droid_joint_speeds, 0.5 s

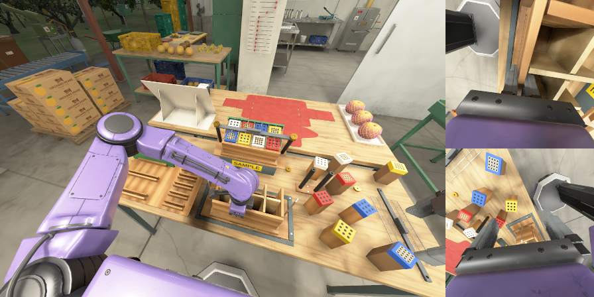R joints 131 99 83 131 4 -164 43, 307 -380 321, 0 1 -100, -94 35 0, 94. L joints 103 21 67 118 -64 -81 25, 352 11 96, 0 0 -100, 100 -4 0, 14. Torso joints 768. Base. Head 13 47. Camera 128 17 676, 67 15 -73, 22 -98 0

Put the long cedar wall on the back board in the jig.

[0.00, 0.00, 0.00, 0.00, 0.00, 0.00, 0.00, 0.00, 0.00, -0.01, 0.00, -0.01, 0.01, -0.01, 0.00, 0.69, 0.000, 0.000, 0.000, 0.000, 0.00, 0.00]
